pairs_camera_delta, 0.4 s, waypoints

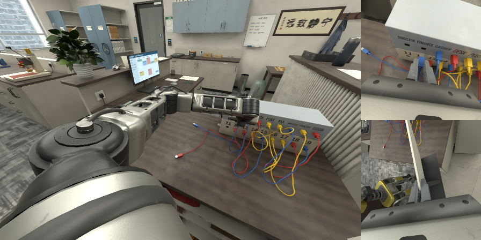R 524 209 4, -30 38 87, 94 28 20, 4. L 298 3 610, 30 21 93, 91 24 -34, 14. Base. Head 55 35. Camera 501, 0 -82 -57

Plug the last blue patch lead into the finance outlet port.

R: position x=+0 y=-1 z=-1 rotation rx=+0.1 ry=-0.2 rz=+0.3 grip=-4 | L: position x=+4 y=-6 z=+7 rotation rx=-0.5 ry=-0.3 rz=+0.4 grip=-14 | base forward=+0 left=+0 turn_left=+0.0
